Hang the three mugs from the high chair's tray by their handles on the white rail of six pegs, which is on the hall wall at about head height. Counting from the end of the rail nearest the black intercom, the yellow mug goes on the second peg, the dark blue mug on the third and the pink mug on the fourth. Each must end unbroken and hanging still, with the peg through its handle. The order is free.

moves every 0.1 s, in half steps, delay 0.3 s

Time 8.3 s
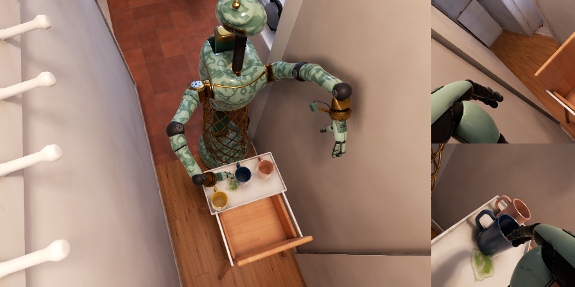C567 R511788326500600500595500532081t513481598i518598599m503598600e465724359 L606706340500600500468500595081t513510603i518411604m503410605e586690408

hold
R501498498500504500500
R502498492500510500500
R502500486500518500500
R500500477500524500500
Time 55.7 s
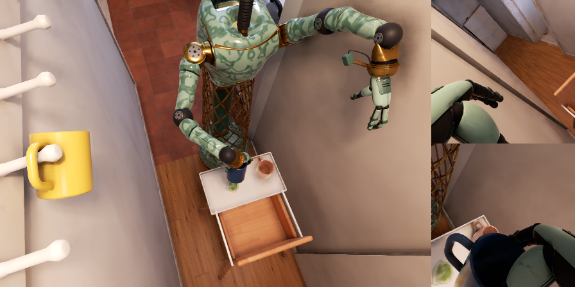C567 R527738328485598484585521549079t513492603i518588605m503580606e476694358 L606651340500600500468500595081t513510603i518411604m503410605e585634409

R465474484472478511500
R465472486473478513500
R465470486475478516500
R466470486475480516500e486494504
R466468488475480516500
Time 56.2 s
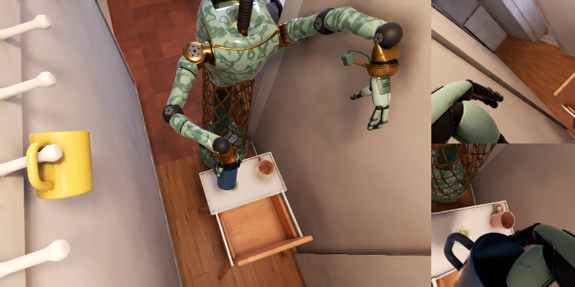C567 R516732320483586452569545556079t513493603i518588605m503580606e467690359 L606651340500600501468500595081t513510603i518411604m503410605e585634408

R464464488474478518500
R464462488476478520500
R466462488478478521500
R466460488478478521500
R465458490478480521500t499527502m501483498
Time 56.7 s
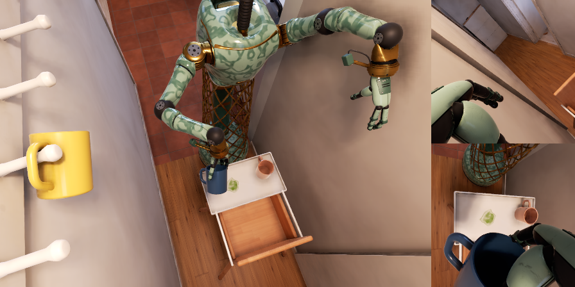C567 R506723315483569429548568555079t513493603i518588605m503580606e461687361 L606651340500600501468500595081t513510603i518411604m503410605e585634408

R467456493479480523500
R467456493480480526500
R467454493480480526500
R466452495480482526500
R468450495482482526500
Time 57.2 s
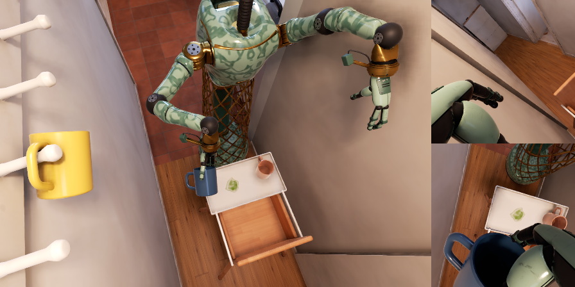C567 R496711310487550414521586546079t513493603i518588605m504580606e455681363 L606651340500600501468500595081t513510603i518411604m503410605e585634408

R468450495484482527500
R468448497484482529500
R469446498484484529500
R469446498484484529500
R469444498485484531500
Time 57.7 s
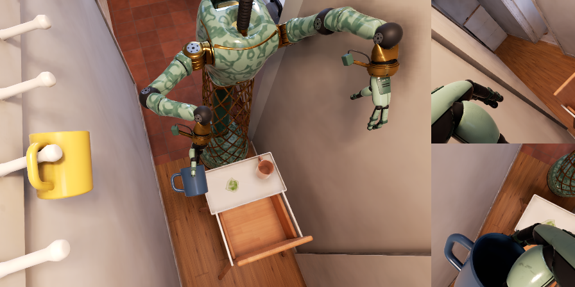C567 R486697307494532406491594533079t512493603i518588605m504580606e450677366 L606651340500600501468500595081t513510603i518411604m503410605e586634408

R471442498487486532500
R471440498487488532500i498470503
R471440498486488534500
R473440501486488534500
R472440505488488534500e494494507
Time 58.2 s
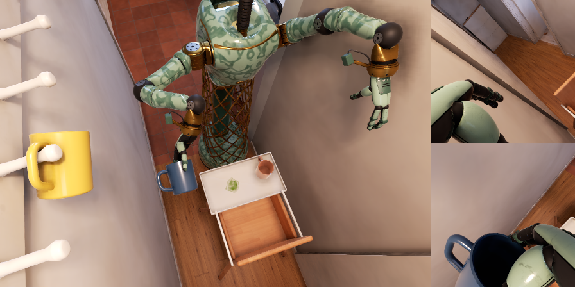C567 R479683305501520402463591518079t512493603i518588605m504580606e447672369 L606651340500600501468500595081t513510603i518411604m503410605e586635408

R473440507488490534500e496494505
R474440509490492535500e496492505
R474438511490492535500
R473440513490492535500t502527502
R474442518492494535500
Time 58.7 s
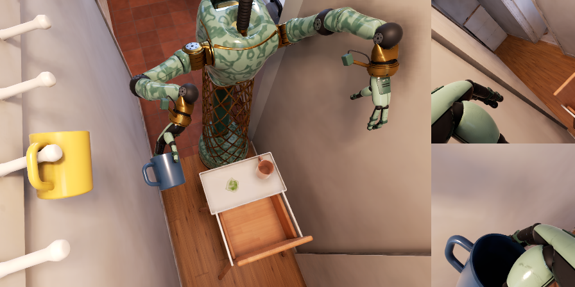C567 R470665305508510401432573502078t512493603i518586605m503580606e444669372 L606651340500600501468499595081t513510603i518411604m503410605e586635408

R475442522492496535500
R476444525492498537500
R476444525492498537500
R478444527494498536500
R480446528494500536500
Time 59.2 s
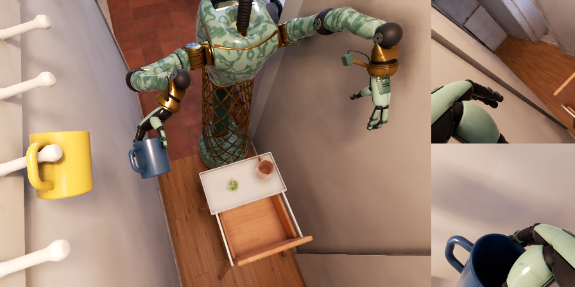C567 R462649309511507401411545493078t512493603i518586605m503580606e441667376 L606651340500600501468500595081t513510603i518411604m503410605e586635408

R480444526495502532500
R483440522494502527500
R489436518495500519500
R492432512497500512500
R496428507498500506500
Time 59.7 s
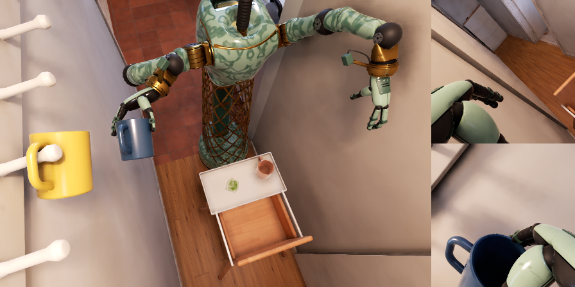C567 R455633315509507401401514492077t512493603i518586605m503580606e439665380 L606651340500600501468500595081t513510603i518411604m503410605e586635408

R499424504
R499424504e535462485
R498424506
R498430506 L500502508
R498438506
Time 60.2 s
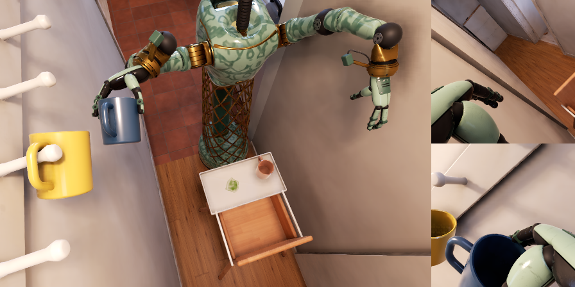C567 R453614316509507401401506491077t512493603i518586605m503580606e444656378 L606651340500600500468500595081t513510603i518411604m503410605e586635408

R499452504
R501468504
R503482505
hold
R501498504
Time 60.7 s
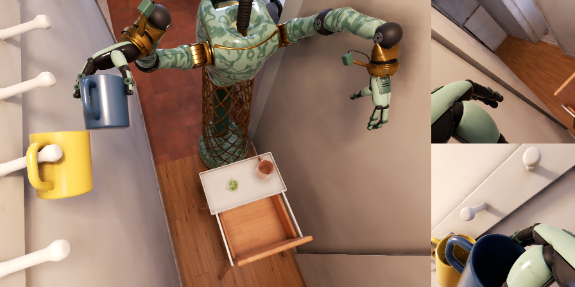C567 R452599316509507401401506491077t512493603i518586605m503580606e454645378 L606651340500600500468500595081t513510603i518411604m503410605e586635408

R501500504498500501500
hold
hold
Rt503527502i498471503m501482498
hold
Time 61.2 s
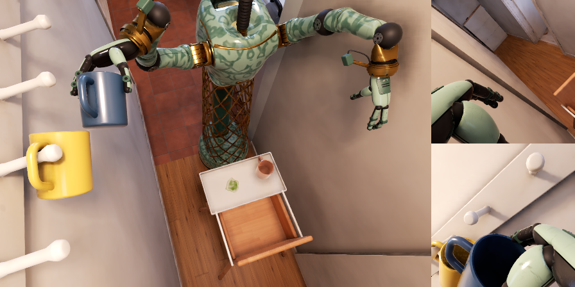C567 R452597316509506401401505491077t512493603i518586605m503580606e455644378 L606651340500600501468500595081t513510603i518411604m503410605e586635408

R505498505
R507498506
hold
hold
R503498505
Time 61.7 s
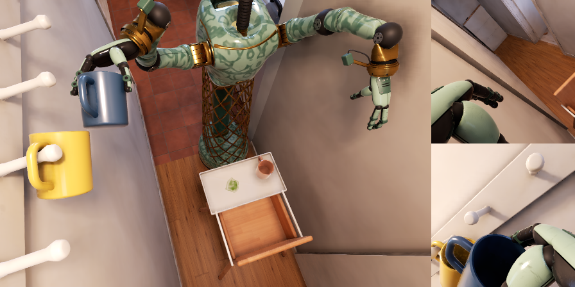C567 R452597316509506401401505491078t513493603i517587605m502580606e455644378 L606651340500600500468500595081t513510603i518411604m503410605e586635408

hold
Rt500527502m502483498
R493488510501500498500
R483478516502500499500
R474468520502500499500
R467464522502498499500
R474472518502498499500
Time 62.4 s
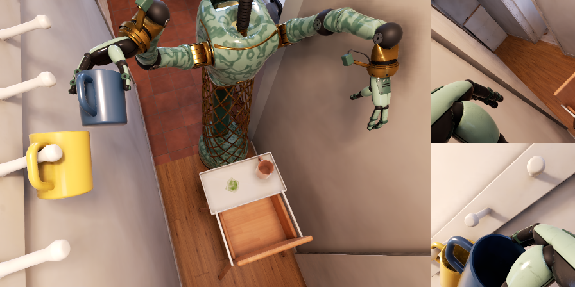C567 R451595316509507401401506491078t513493603i517587605m503580606e455643378 L606651340500600501468500595081t513510603i518411604m503410605e586635408

R485484508
R495494503
hold
hold
hold
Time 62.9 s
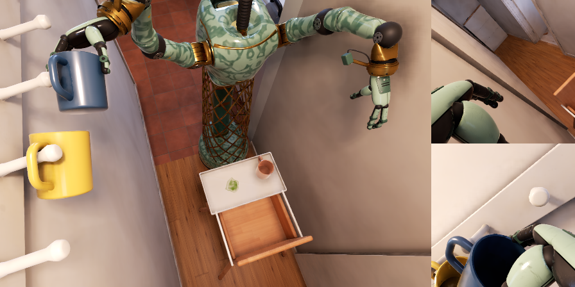C567 R444589319510509401401507490078t513493603i517587605m503580606e459636383 L606651340500600500468500595081t513510603i518411604m503410605e586635408

hold
hold
R502498509
hold
Rt499527502i499469503
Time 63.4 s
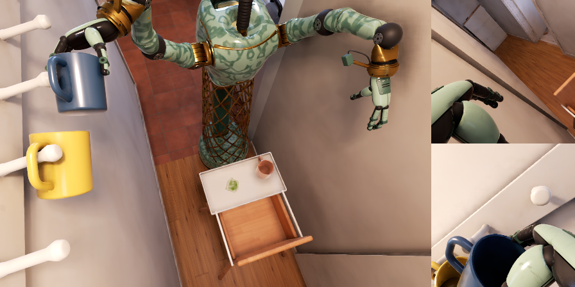C567 R444589319510509401401507490078t513493603i517587605m503580606e459636383 L606651340500600501468500595081t513510603i518411604m503410605e586635408

R503500505
hold
hold
R499498504
R495498503
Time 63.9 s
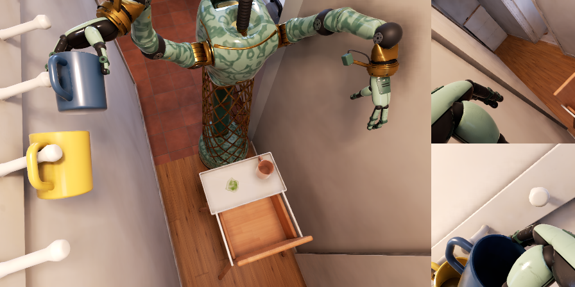C567 R444589319510509401401507490078t511493603i517587605m503580606e459636383 L606651340500600501468500595081t513510603i518411604m503410605e586635408

R495500503
R493502502
R491500502
R491500502t502527502i498469503
R493500502
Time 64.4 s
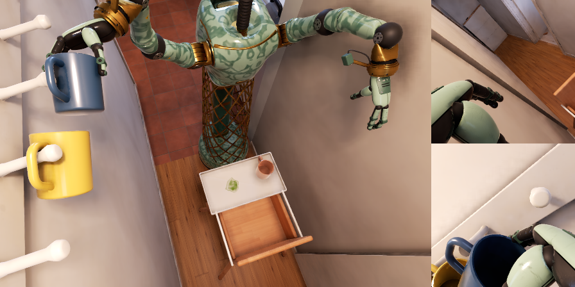C567 R443589318510509401401507490078t511493603i518587605m503580606e459636383 L606651340500600500468500595081t513510603i518411604m503410605e586635408

R493500502
R493500502
R493500502
R491500502
R491500502
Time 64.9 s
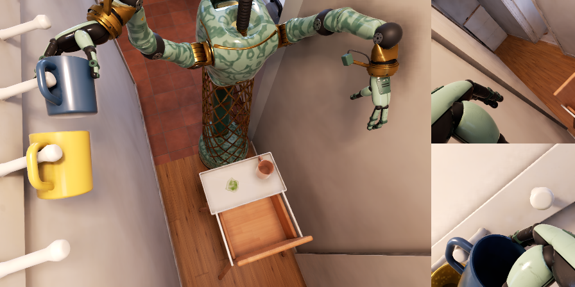C567 R440589317510509401401507490078t511493603i517587605m503580606e459637383 L606651340500600501468500595081t513510603i518411604m503410605e586635408

R493502502
R493502502
R493500502t503527502i498468503m502483499
R493500502
R497502503
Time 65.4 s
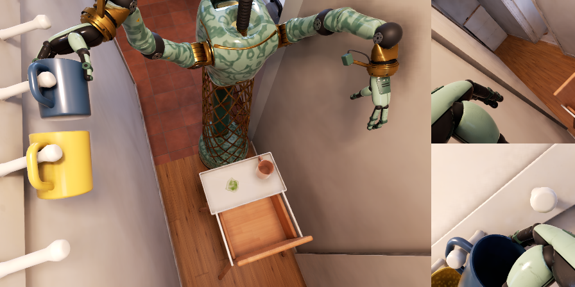C567 R437590316510509401401507490078t511493603i517587605m503580606e458637383 L606651340500600500468500595081t513510603i518411604m503410605e586635408

R501506502
R504508501
R504508501
R503506503
hold
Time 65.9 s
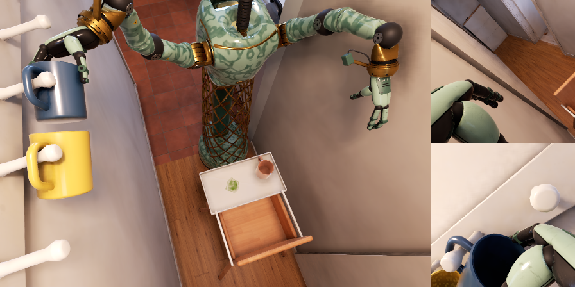C567 R435591315510509401401507490078t513492603i517587605m503580607e458637383 L606651340500600500468500595081t513510603i518411604m503410605e586635408

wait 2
Rt500517502i499481503m501490499
Rt500503501i500497501m500498500
Rt500499500i500501500m500501500
Rt500497500i500502500m500502501
Rt500498500i499500500m500502501
